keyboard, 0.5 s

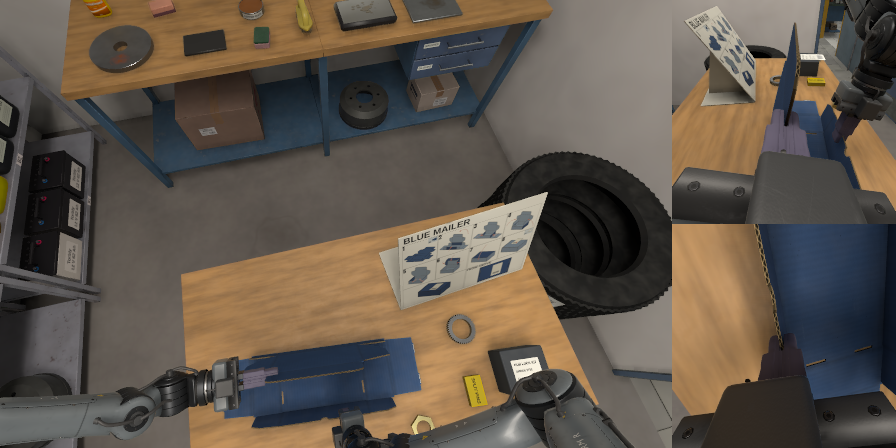R 22 934 -167, -17 96 22, -12 -24 96, 3. L -140 770 -60, 97 16 16, 13 17 -98, 3. Base. Camera 998, 0 93 36, 100 0 0

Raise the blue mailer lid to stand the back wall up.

R> d1 w3 k2 x3 L> a3 r1 w22 k3 l1 x3
